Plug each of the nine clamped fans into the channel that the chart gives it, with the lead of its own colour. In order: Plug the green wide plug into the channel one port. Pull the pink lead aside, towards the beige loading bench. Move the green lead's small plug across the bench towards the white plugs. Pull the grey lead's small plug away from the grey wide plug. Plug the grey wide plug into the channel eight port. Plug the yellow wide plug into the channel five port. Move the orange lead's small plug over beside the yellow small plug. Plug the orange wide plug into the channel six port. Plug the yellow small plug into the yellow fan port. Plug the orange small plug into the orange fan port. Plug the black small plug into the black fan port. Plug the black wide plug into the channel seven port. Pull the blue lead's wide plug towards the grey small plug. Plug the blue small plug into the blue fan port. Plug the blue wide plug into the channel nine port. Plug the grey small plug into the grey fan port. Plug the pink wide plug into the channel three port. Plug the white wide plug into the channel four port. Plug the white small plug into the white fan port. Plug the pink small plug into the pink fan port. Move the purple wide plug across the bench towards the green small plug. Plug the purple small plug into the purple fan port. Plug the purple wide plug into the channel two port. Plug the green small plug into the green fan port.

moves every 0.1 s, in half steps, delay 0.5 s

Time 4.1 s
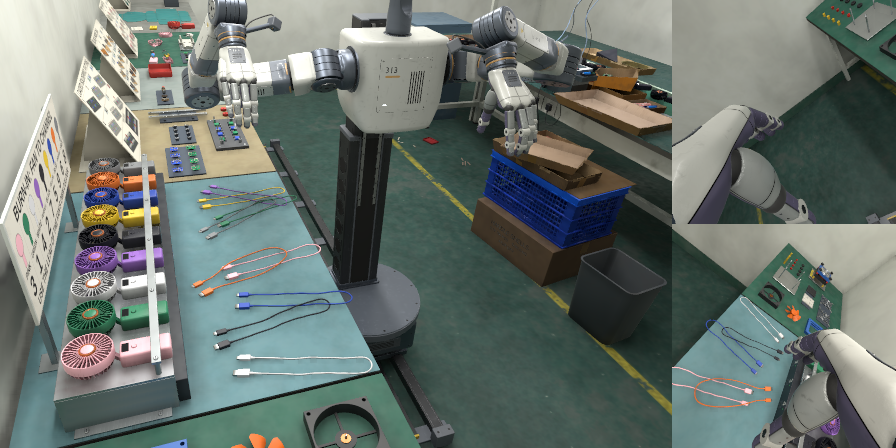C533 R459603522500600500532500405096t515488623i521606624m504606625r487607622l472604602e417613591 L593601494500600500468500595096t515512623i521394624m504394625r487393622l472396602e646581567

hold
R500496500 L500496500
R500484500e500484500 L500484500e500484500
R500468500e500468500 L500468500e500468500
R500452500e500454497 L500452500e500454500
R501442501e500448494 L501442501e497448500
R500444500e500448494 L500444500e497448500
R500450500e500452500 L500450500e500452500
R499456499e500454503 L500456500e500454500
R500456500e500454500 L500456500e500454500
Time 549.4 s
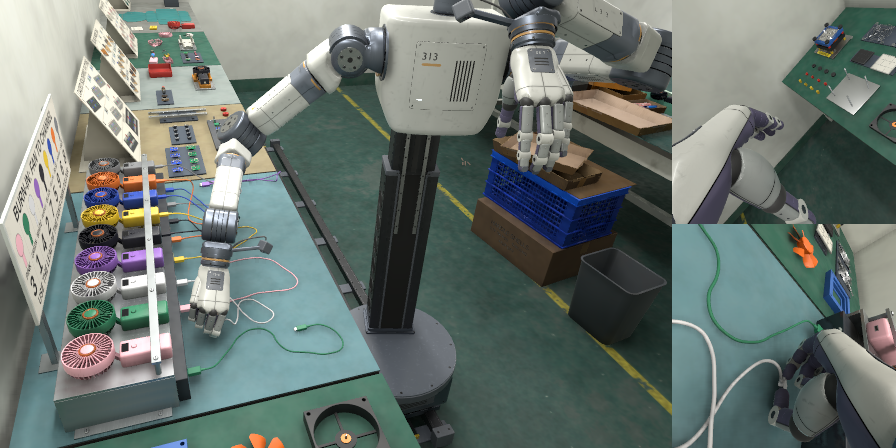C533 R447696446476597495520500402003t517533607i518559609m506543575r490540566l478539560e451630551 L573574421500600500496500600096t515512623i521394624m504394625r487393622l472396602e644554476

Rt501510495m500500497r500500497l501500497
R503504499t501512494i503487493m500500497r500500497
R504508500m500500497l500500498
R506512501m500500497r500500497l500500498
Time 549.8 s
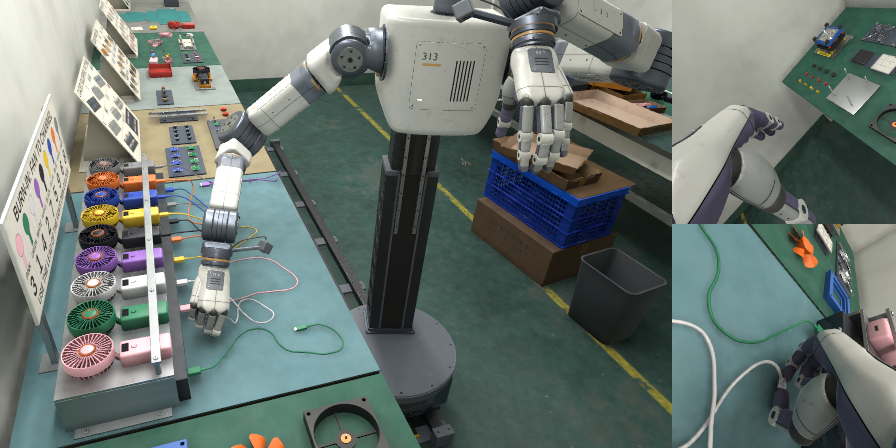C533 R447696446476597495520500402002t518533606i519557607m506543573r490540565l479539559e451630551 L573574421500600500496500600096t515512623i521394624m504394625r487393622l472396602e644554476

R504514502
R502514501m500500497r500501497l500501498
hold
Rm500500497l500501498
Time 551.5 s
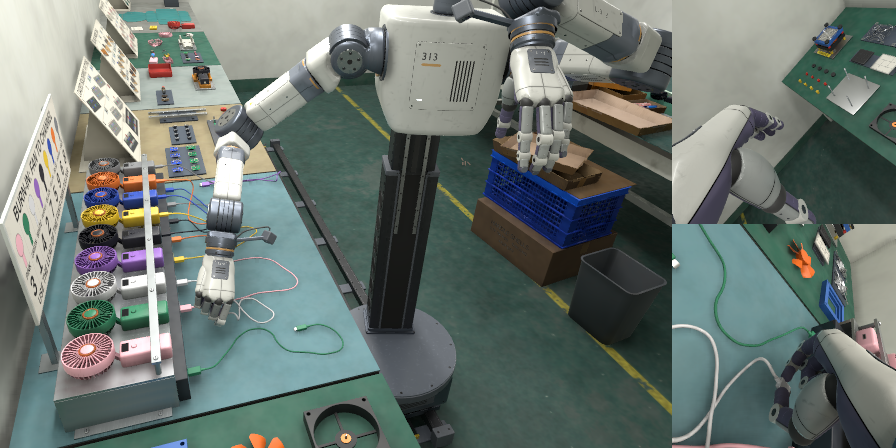C533 R449690449473596493524499403002t518534606i519557608m507545563r490543556l478542551e448627556 L573574421500600500496500600096t515512623i521394624m504394625r487393622l472396602e644554476

R441480516497490507500e478448515
R436488511498492505500e480452506
R442496503498496504500
R454500495499498502500
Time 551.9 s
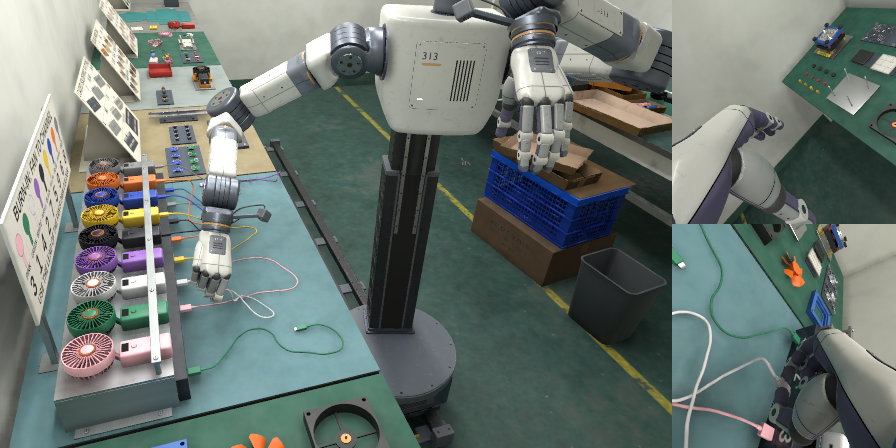C533 R445679454469594488531498405002t518534606i519557608m507545563r490543556l478542551e442617562 L573574421500600500496500600096t515512623i521394624m504394625r487393622l472396602e645554476

R472502494
hold
hold
hold
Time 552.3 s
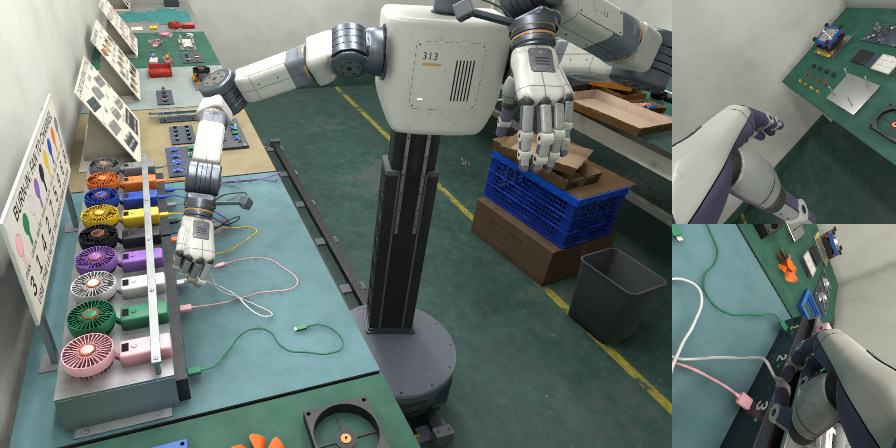C533 R435674457465592484538498407002t518534606i519557608m507545563r490543556l478542551e438607565 L573573421500600500496500600096t515512623i521394624m504394625r487393622l472396602e645554476

hold
R498500499
R496500498498500499500
R495500498
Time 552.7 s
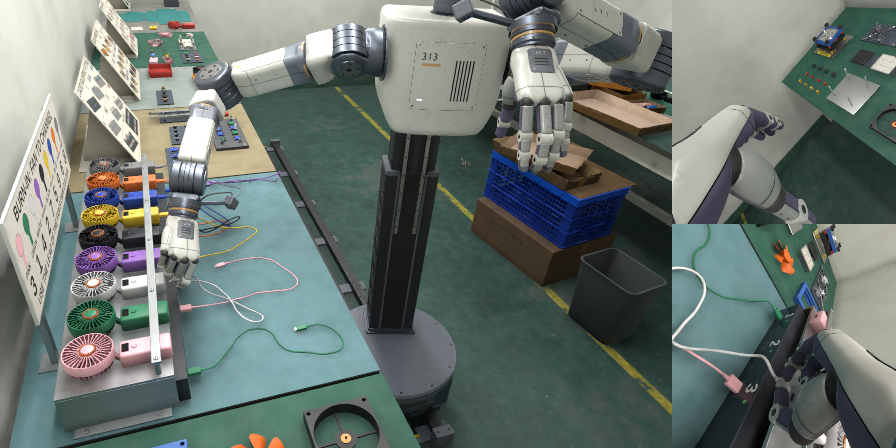C533 R428674457465592483538498408002t518534606i519557608m507545563r490543556l478542551e436603564 L573574421500600500496500600096t515512623i521394624m504394625r487393622l472396602e644554476

hold
hold
hold
R498498499
hold
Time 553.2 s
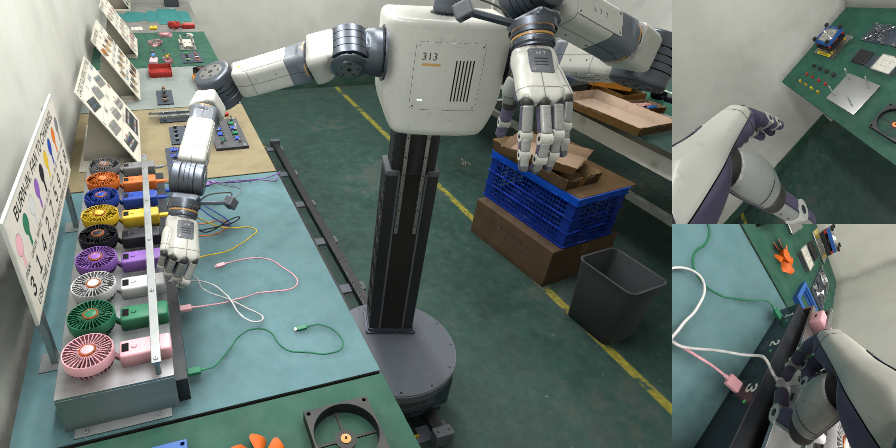C533 R428674457465592483538497408002t518534606i519557608m507545563r490543556l478542551e436603564 L573574421500600500496500600096t515512623i521394624m504394625r487393622l472396602e644554476

hold
hold
hold
Rt501514492i503485490
R497500501
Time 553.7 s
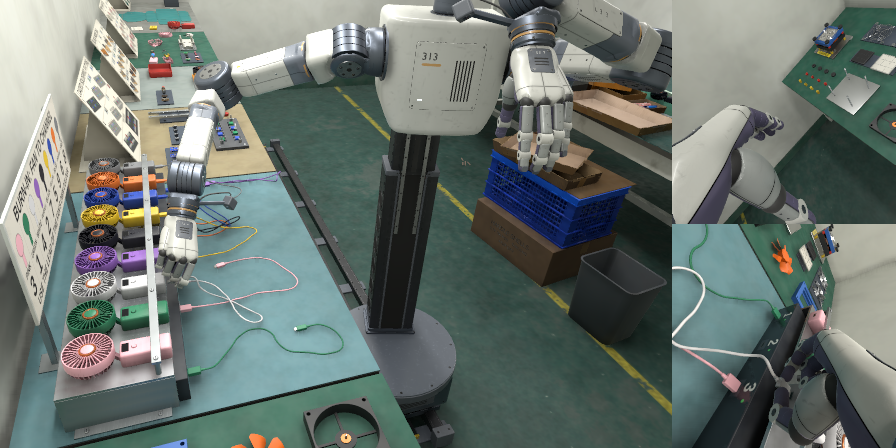C533 R427674456465592482538497408002t518534606i519557608m507545563r490543556l478542551e436603564 L573574421500600500496500600096t515512623i521394624m504394625r487393622l472396602e644554476

Rt501515492
R496500498
hold
R497500497
R498502499
R497500501
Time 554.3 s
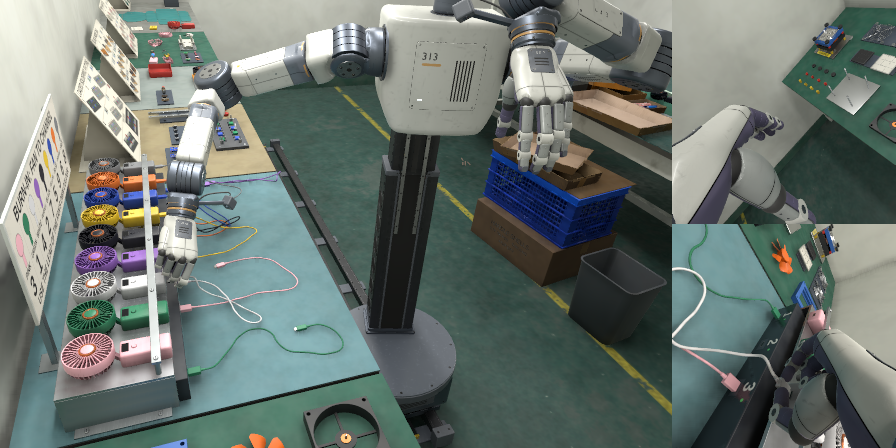C533 R427674456465592482538497408002t518534606i519557608m507545563r490543556l478542551e436603564 L573574421500600500496500600096t515512623i521394624m504394625r487393622l472396602e644554476

R497500501
hold
R498500499
hold
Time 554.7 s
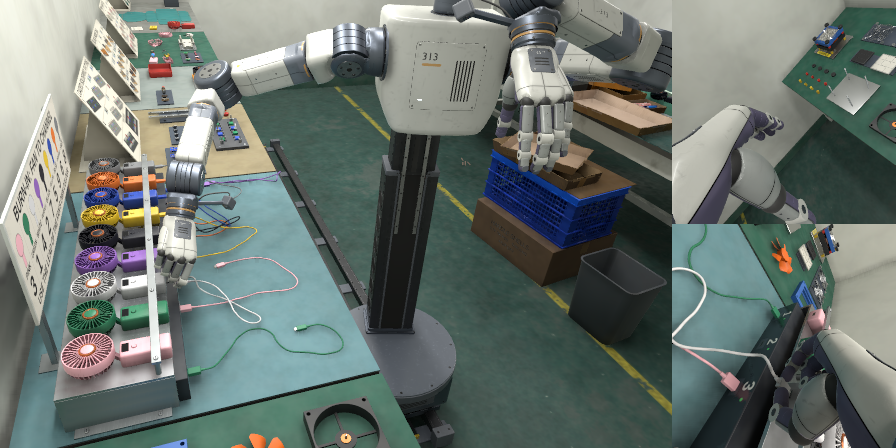C533 R427674456465592482538497408002t518534607i519557608m507545563r490543556l478542551e435602563 L573574421500600500496500600096t515512623i521394624m504394625r487393622l472396602e644554476

R497500497
hold
R496500498
R496500500
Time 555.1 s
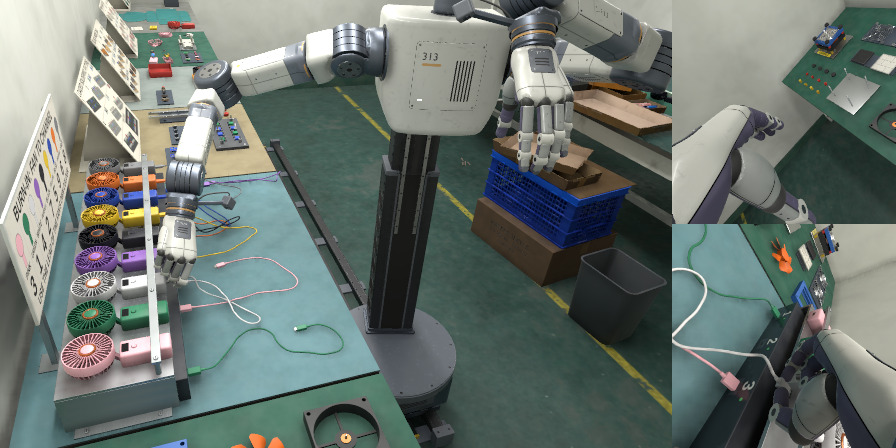C533 R427674456465592482538497408002t518534607i519557608m507545563r490543556l478542551e435602563 L573574421500600500496500600096t515512623i521394624m504394625r487393622l472396602e644554476

R494500499
hold
R494500499
R492500499
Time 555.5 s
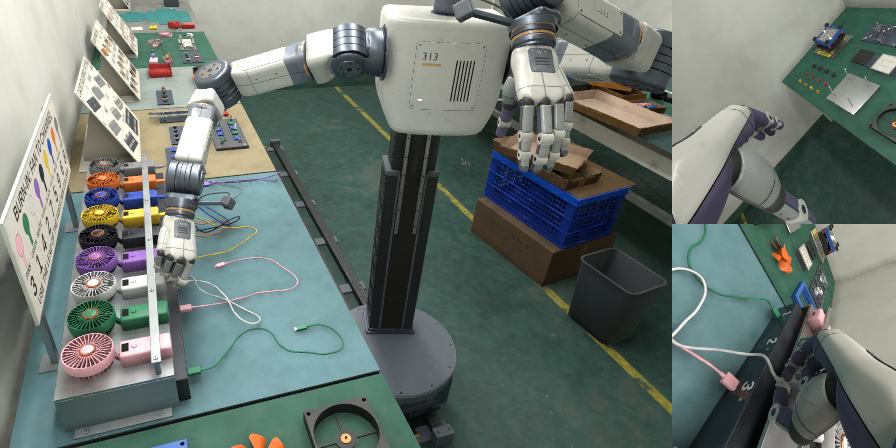C533 R427674456465592482538497408002t518534607i519557608m507545563r490543556l478542551e435602563 L573574421500600500496500600096t515512623i521394624m504394625r487393622l472396602e644554476

hold
hold
hold
hold
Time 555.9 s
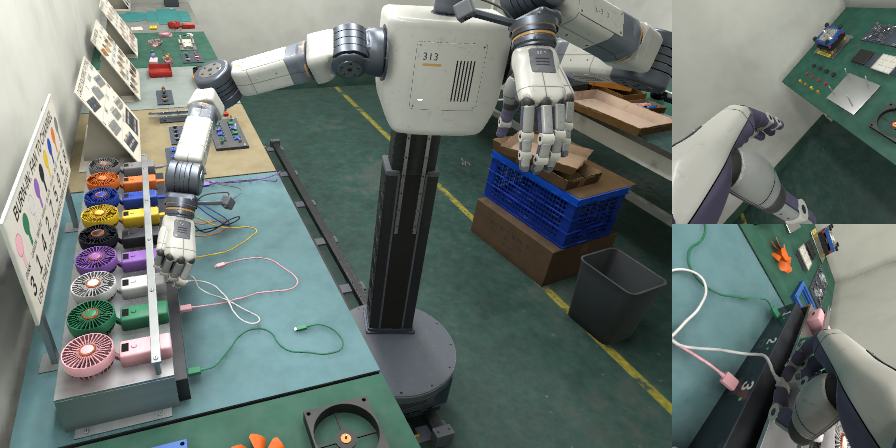C533 R427674456465592482538497408002t519534607i519557608m507545563r490543556l478542551e435602563 L573574421500600500496500600096t515512623i521394624m504394625r487393622l472396602e644554476

R494504499t500517490i504483488
R496504500498500499500i504482488
R496506498502502501500t500518489
R496506498505502502500
R495506498500498500500
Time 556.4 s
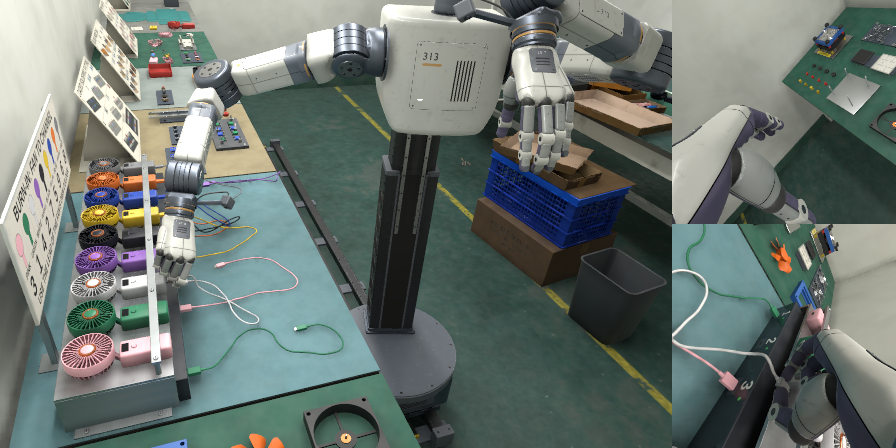C533 R426674456465592482538497408002t519534607i519557608m507545563r490543556l478542551e435602563 L573574421500600500496500600096t515512623i521394624m504394625r487393622l472396602e644554476

R494504499491496496500
R494502499494498498500
R493502497504504502500
R493502497506504502500
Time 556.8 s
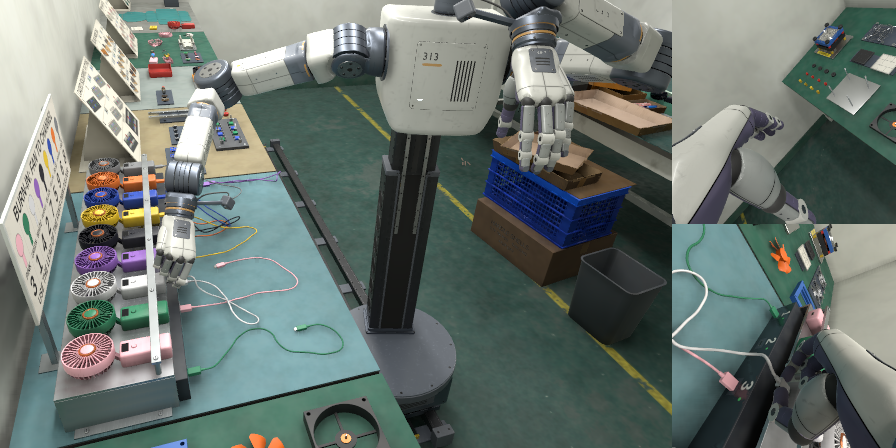C533 R427674456465592482538496408002t519534607i518557608m507545563r490543556l478542551e435602563 L573574421500600500496500600096t515512623i521394624m504394625r487393622l472396602e644554476

R492502499500500500500
R492502499496498498500
hold
hold
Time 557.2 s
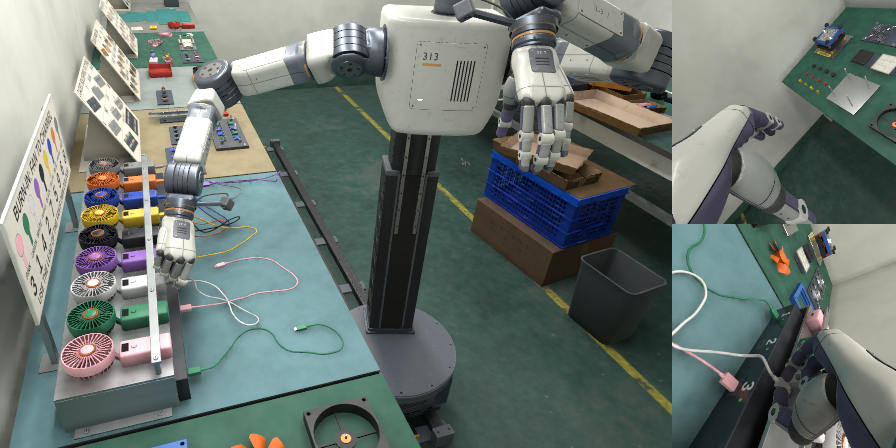C533 R427674456466592480539494408002t519534607i518556608m507545563r490543556l478542551e435602563 L573574421500600500496500600096t515512623i521394624m504394625r487393622l472396602e644554476

R492502499
hold
R492502499502500501500t499517490i504483488
R492502499505500502500
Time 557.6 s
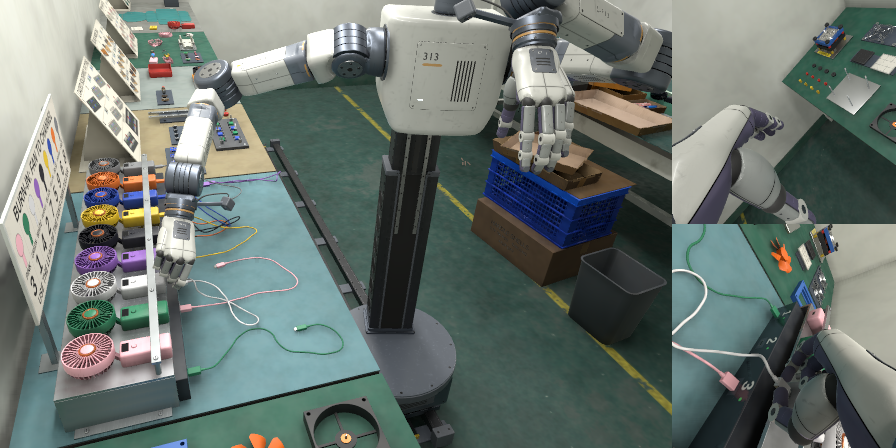C533 R426674456465592481539496408002t519534607i518556608m507545563r490543556l478542551e435602563 L573574421500600500496500600096t515512623i521394624m504394625r487393622l472396602e644554476

R492500499504498502500t499516490i504484489
R492500499493496497500
R492500499491498496500t498515491
R490502498502506501500
hold
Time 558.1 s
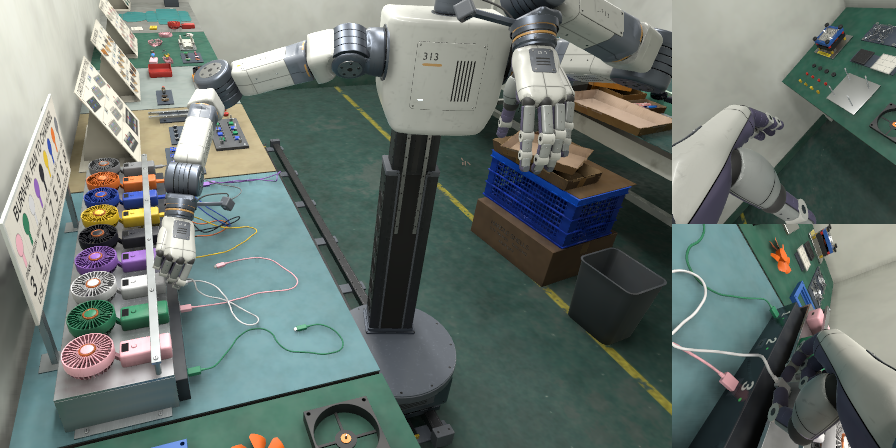C533 R426674456465592481539496408002t519534607i518556608m507545563r490543556l478542551e435602563 L573574421500600500496500600096t515512623i521394624m504394625r487393622l472396602e644554476

R491500496504502502500
R490502498496498498500
hold
hold
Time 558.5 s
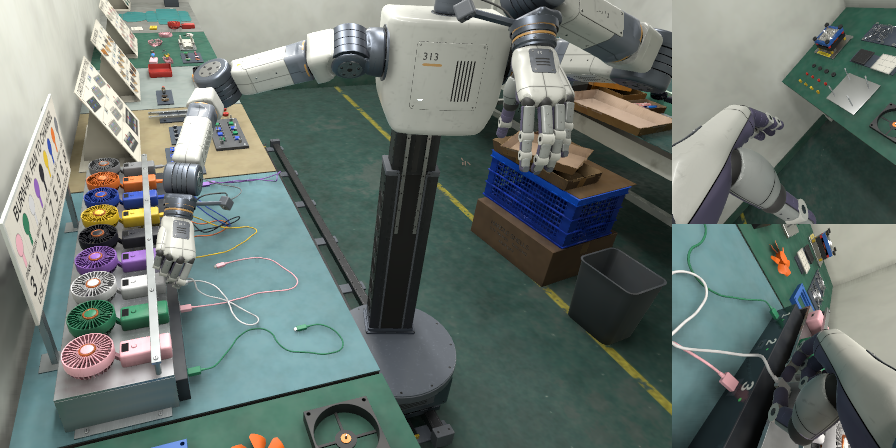C533 R426674456466592479540494408002t519534607i518557608m507545563r490543556l478542551e435602563 L573574421500600500496500600096t515512623i521394624m504394625r487393622l472396602e644554476

hold
hold
R496500500
R498500499t499511494i503488493
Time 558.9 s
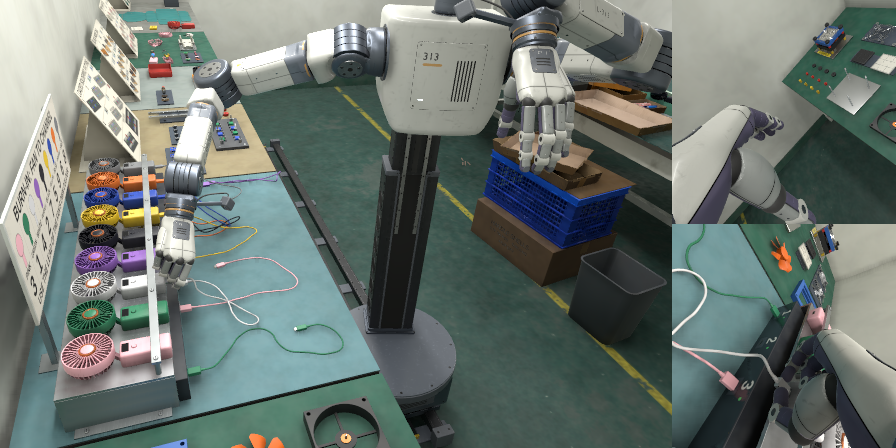C533 R426674456465592482538496408002t519534607i518557608m507545563r490543556l478542551e435602563 L573574421500600500496500600096t515512623i521394624m504394625r487393622l472396602e644554476

R500500500t500504498i501496498
Rt500499500i500501500
Rt500497500i499503500
Rt500494500i499505500
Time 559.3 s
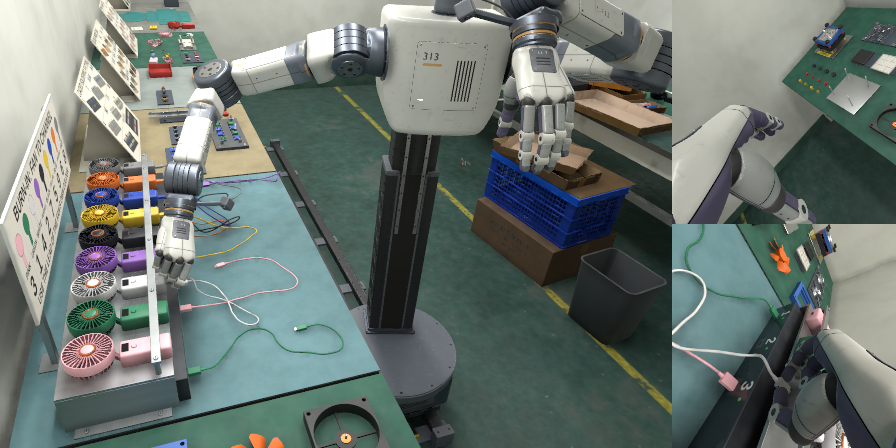C533 R426674456466592481539495408002t518534607i518557608m507545563r490543556l478542551e435602563 L574574421500600500496500600096t515512623i521394624m504394625r487393622l472396602e644554476

Rt500494500i499508499m500499505r500500503l500499504
Rt499499500i499505499m500498507r500499504l500499503
Ri500502500m500498508r500498507l501498506
Rm500500506r500499504l500499503
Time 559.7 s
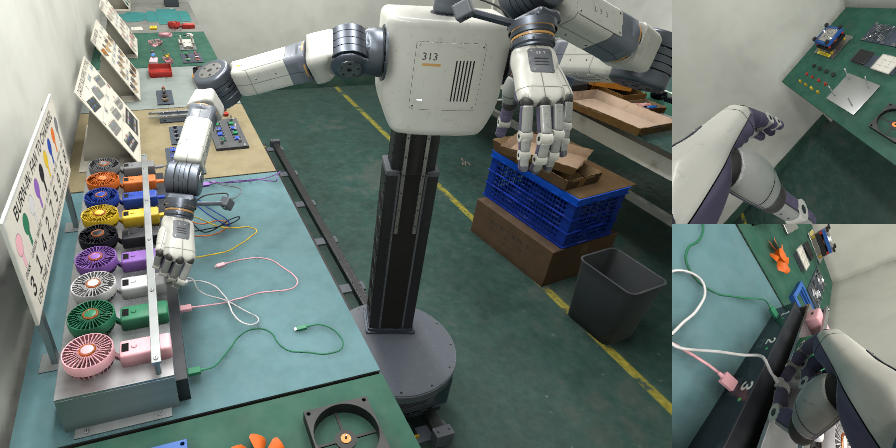C533 R426674456465592481538495408002t518533607i518557608m507545563r490543556l478542551e435602563 L573574421500600500496500600096t515512623i521394624m504394625r487393622l472396602e644554476

Rm500501504r500500503l500500503
Rr500500502l500500502
Rr500500502
Rm500500501r500500502
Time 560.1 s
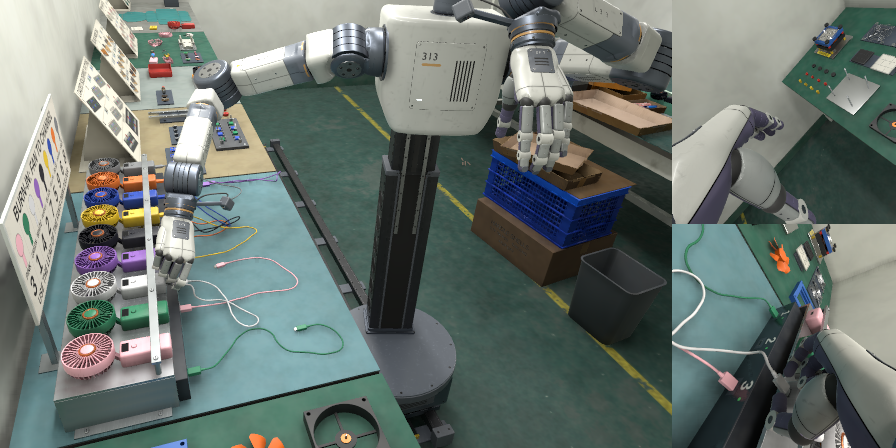C533 R426674456466592481538495408011t518528607i518565608m507544567r490542558l478541554e435602563 L573574421500600500496500600096t515512623i521394624m504394625r487393622l472396602e644554476

Rl501500501
Rr500499501
Rr500499501
R506504501501502503500
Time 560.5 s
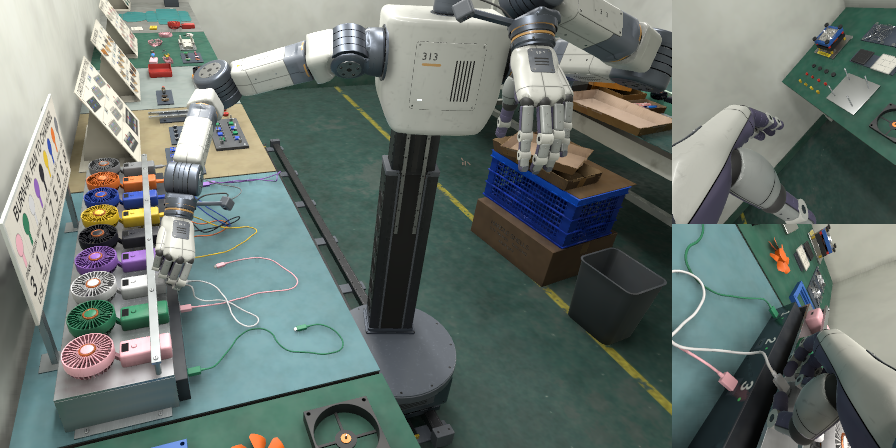C533 R426674456466592481538495408009t517529607i518564608m507544573r490541564l478539558e435602563 L573574421500600500496500600096t515512623i521394624m504394625r487393622l472396602e644554476

R515508500502506510500e509522504
R522512499503508514500e515538505
R519512497501510518500e521548507
R513512499501508513500
R507506499
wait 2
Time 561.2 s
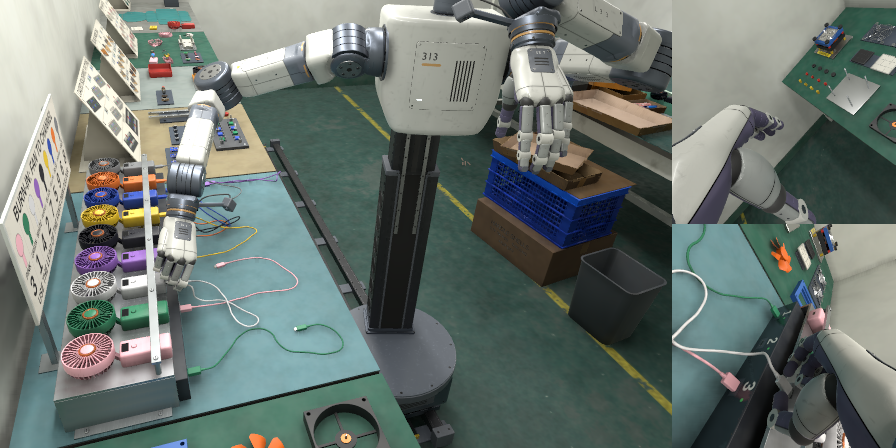C533 R427675456463591482537497407009t517529607i518564608m507544574r490540566l479539559e436604564 L573574421500600500496500600096t515512623i521394624m504394625r487393622l472396602e644554476

Rt500505500i500495500
hold
Ri501494500
Rt500502500i501494500
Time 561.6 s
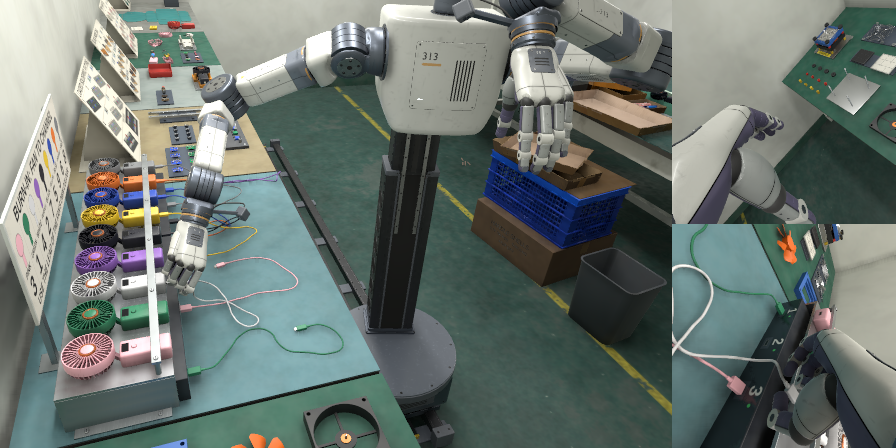C533 R430677456455588485533500405009t517529607i518564608m507544574r490540566l479539559e439611564 L573574421500600500496500600096t515512623i521394624m504394625r487393622l472396602e644554476

Ri501494500
Rt500502500i500494500
Rt500498500i501494499
Ri501494498
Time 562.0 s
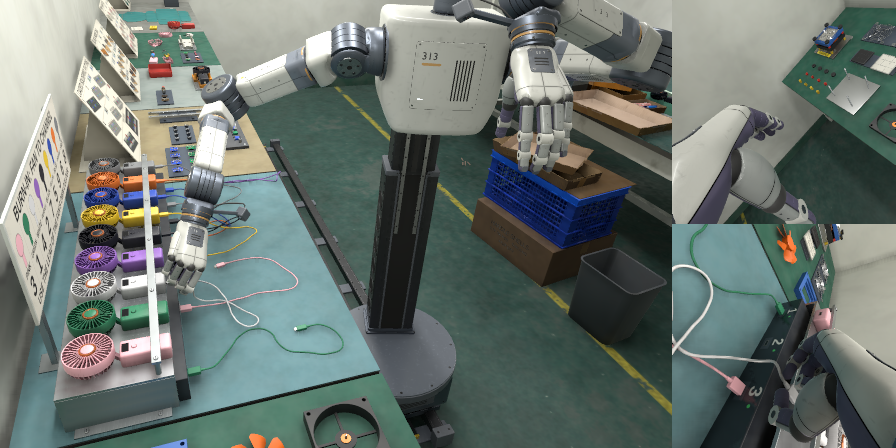C533 R430677456455588485533500405003t517534607i518560608m507544574r490540566l479539559e439611564 L573574421500600500496500600096t515512623i521394624m504394625r487393622l472396602e644554476

R497500501502502496500t500499499i501497498
R496496505505502489500t500504498i500498498m500500499r500500499
R492494508506500481500t501509497i501495497m500500497r500500497l500500498
R492492508507500479500
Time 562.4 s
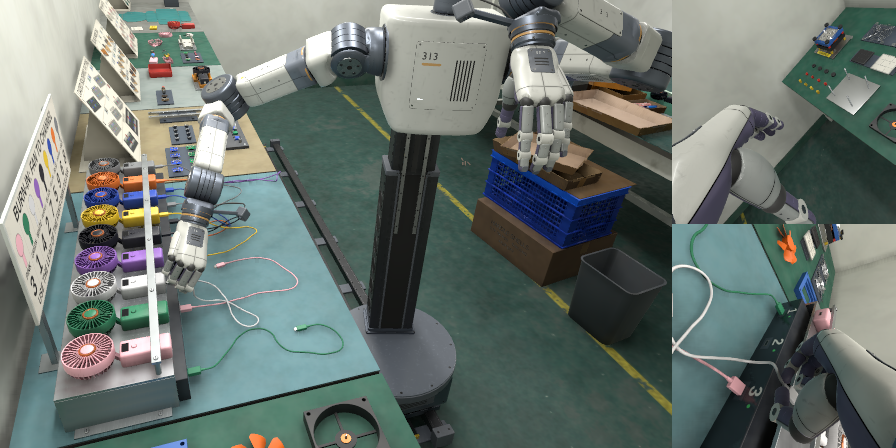C533 R430677456455588485533500405000t518535607i519553609m507544574r490540566l479539559e439611564 L573574421500600500496500600096t515512623i521394624m504394625r487393622l472396602e644554476

R491492505505500483500t500508497i501494497m500500497r500500497l501500497
R487494499t500508496i501494496m500500497r500500497
R485498494505500498500t500509496i501493496m500500497r500500497l501501498
R484502493512500503500t500510495i501492495m500500497r500500497l500500498
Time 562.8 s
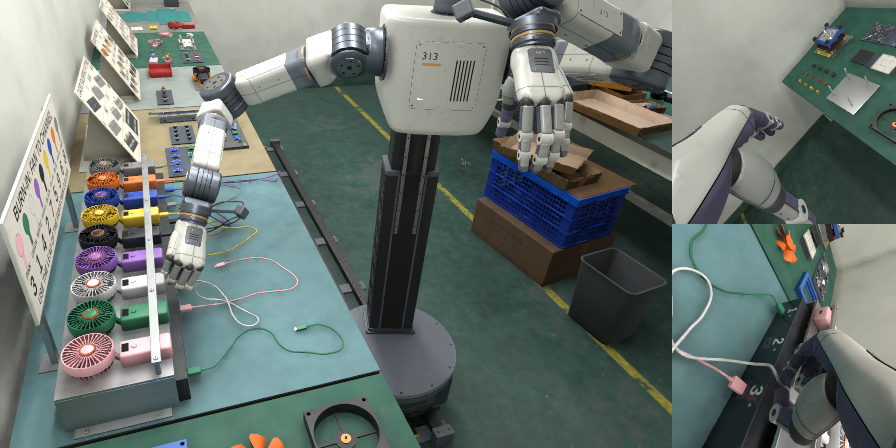C533 R430676456458590487532501405000t518535606i520550607m507544574r490540565l479539559e439610564 L573574421500600500496500600096t515512623i521394624m504394625r487393622l472396602e644554476

R481502494506500501500m500500497r500500497l500500498
R480504496487500494500m500500497l500500498
R478504495481500494500m500500497r500501498l500501498
R477504497494500499500m500500497l500501498
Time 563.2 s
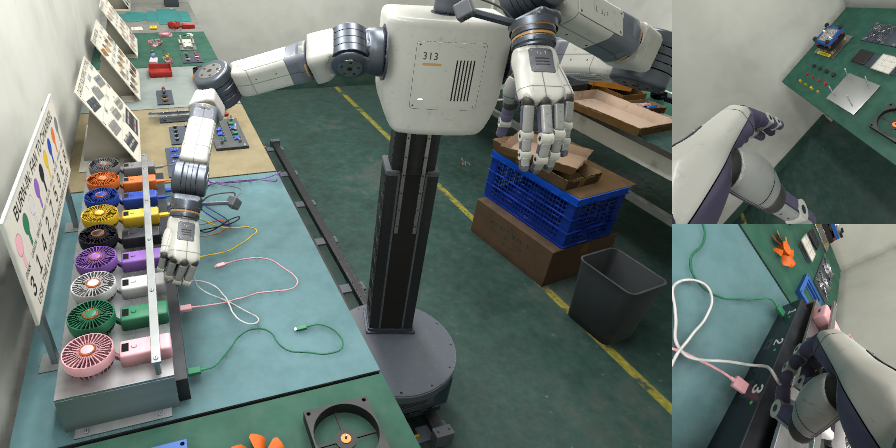C533 R429675457467594489532500405000t519538605i520548606m507544569r490540562l479540556e435602562 L573573421500600500496500600096t515512623i521394624m504394625r487393622l472396602e644554476

R483502495505500502500m500501498
R485502495507500503500i501491495r499501499l500501499
hold
Rr500501499
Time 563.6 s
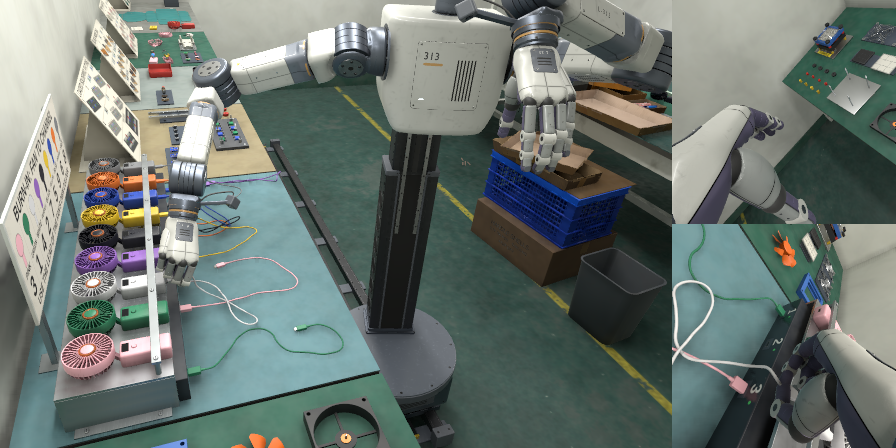C533 R429675457468594488532499405000t519538605i520548606m507544565r490540558l479540553e435601560 L574574421500600500496500600096t515512623i521394624m504394625r487393622l472396602e645554476

Rr500501499
Rr500502499
R492502499
R498500499
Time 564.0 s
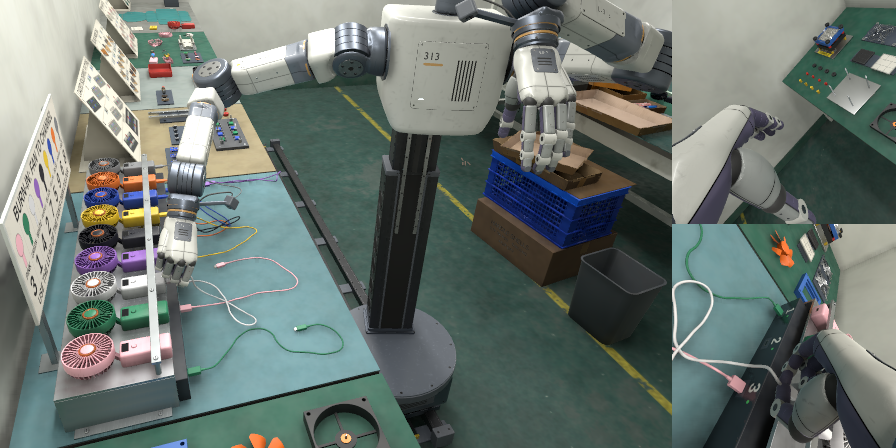C533 R428675457468594489532500405000t519539605i520548606m507545563r490541557l478541551e435601561 L574574421500600500496500600096t515512623i521394624m504394625r487393622l472396602e644554476

R502500501
R504500502t500510495
R500500500
R496500500
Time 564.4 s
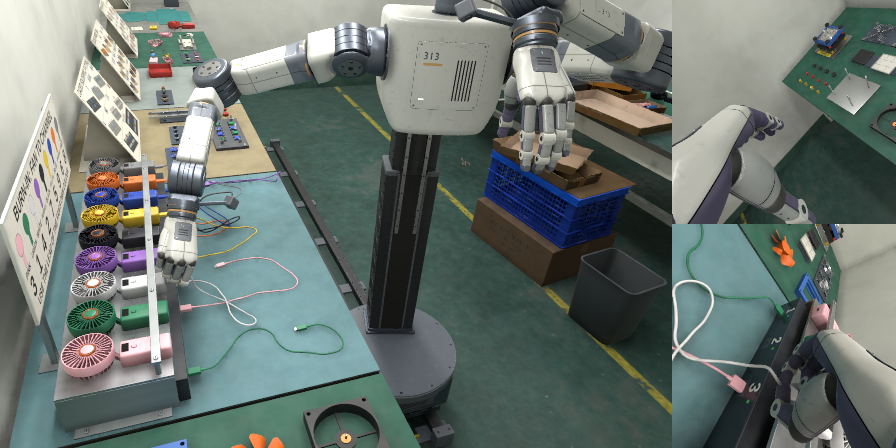C533 R428675457468594489533500405000t519539605i520548606m507545563r490543556l478542551e435601561 L574573421500600500496500600096t515512623i521394624m504394625r487393622l472396602e644554476

R494500499t500507497i501493496
Ri501494497
Ri501493496
Rt500509496
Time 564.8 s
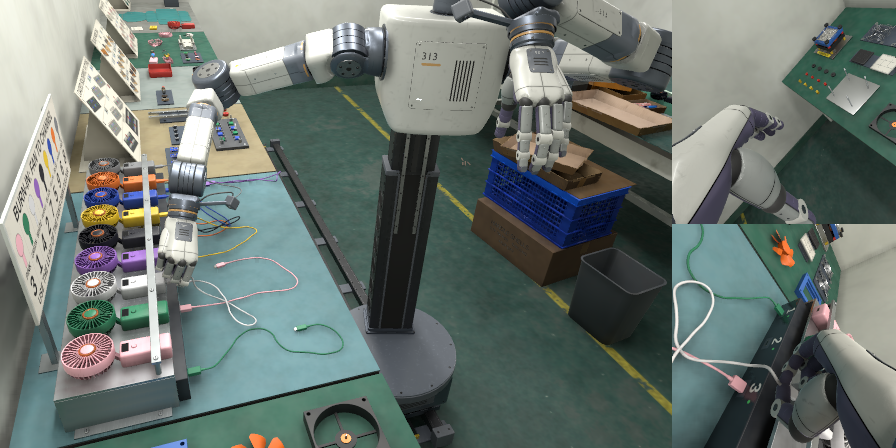C533 R428675457467594489532500405000t518539605i520548606m507545563r490543556l478542551e435602562 L573574421500600500496500600096t515512623i521394624m504394625r487393622l472396602e644554476

Rt501510495i502491494
Rt501511494i502490493
R498500499
R500500500t500509495i501492495r500500501
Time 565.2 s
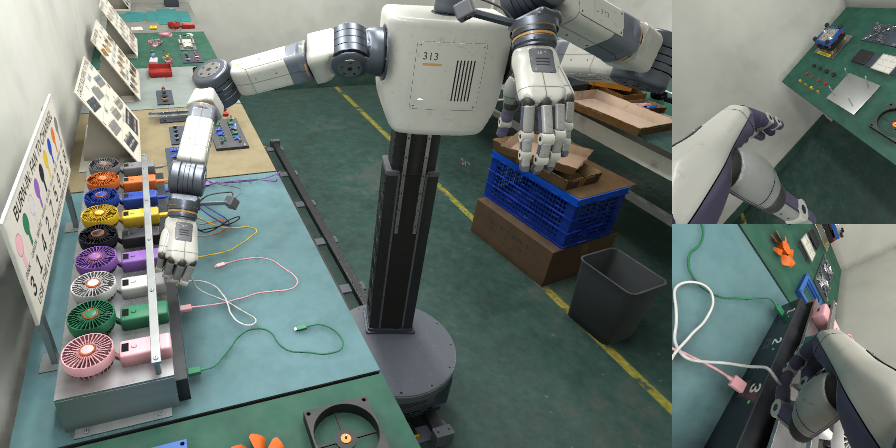C533 R428675457468594489532500405000t518538606i520548607m507545563r490543556l478542551e435601561 L573574421500600500496500600096t515512623i521394624m504394625r487393622l472396602e644554476

Rt500502498i500502498m500499505r500499502l501499503
Rt499494501i498513501m500499506r500499505l501497505
Rt499490501i498516502m499498508r500498505l500499504
Rt499489502i497515502m499500507l500499503
Ri498510501r500500502
Rt500498500i499502500r500500502l500500502
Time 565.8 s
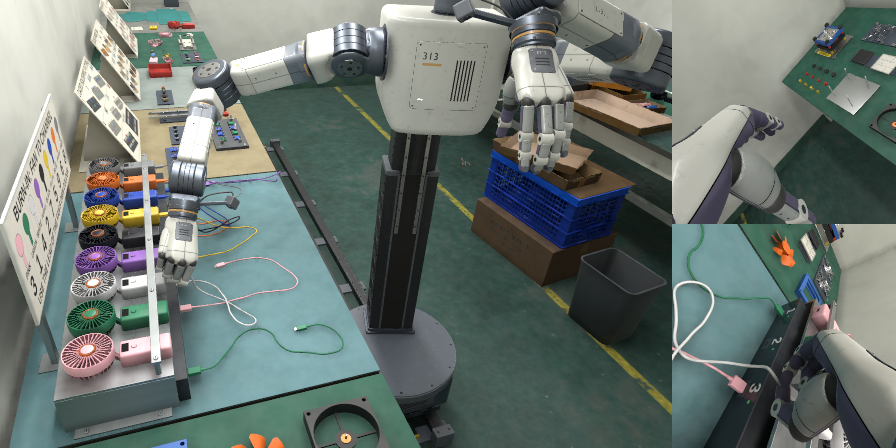C533 R428675457467594489532500405000t518539606i520548607m507545563r490543556l478542551e435601561 L573574421500600500496500600096t515512623i521394624m504394625r487393622l472396602e644554476

Ri500498500r500500502l500500502
Rt500501499r500500502
Rr500500502l501500502
hold
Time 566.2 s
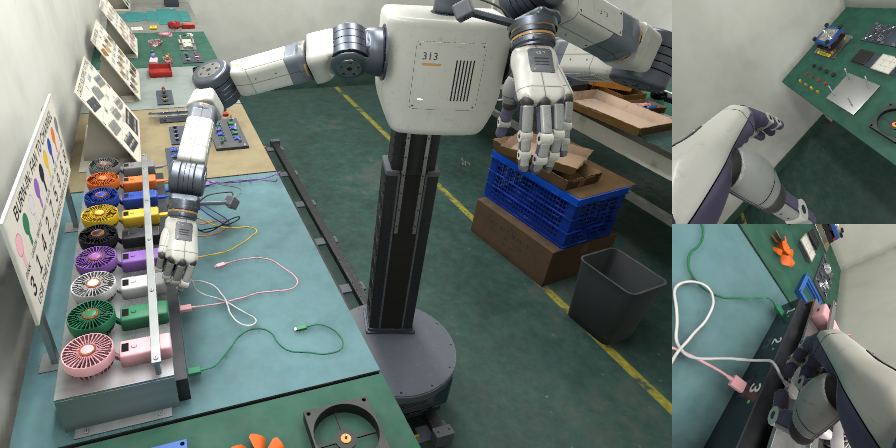C533 R428675457467594489532500405008t518530607i518564608m506543572r490541562l478540556e435601561 L573574421500600500496500600096t515512623i521394624m504394625r487393622l472396602e644554476

Rr500499501
Rr500499501
hold
hold
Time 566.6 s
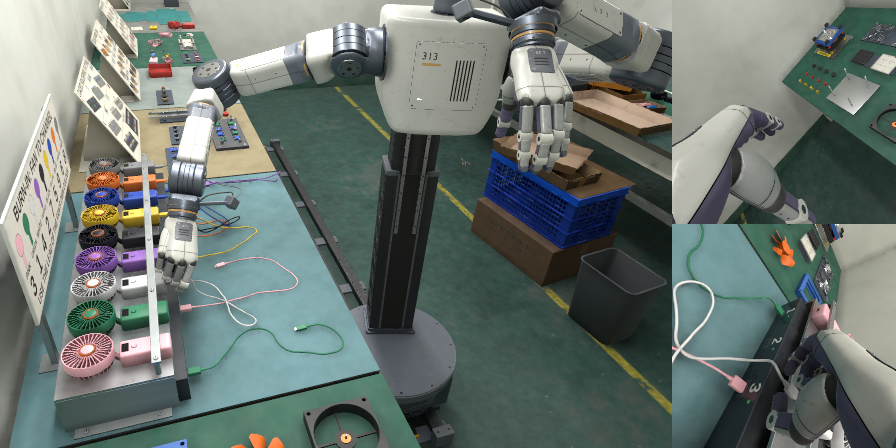C533 R428675457468594489532500405011t517529606i517566608m506544574r490541565l479539559e435601561 L573574421500600500496500600096t515512623i521394624m504394625r487393622l472396602e644554476

R518484510t500499500
R535470526
R555470554
R560482578
R556500596502496496500
R545514602503492493500e547528601
R534528607504488491500e564540604
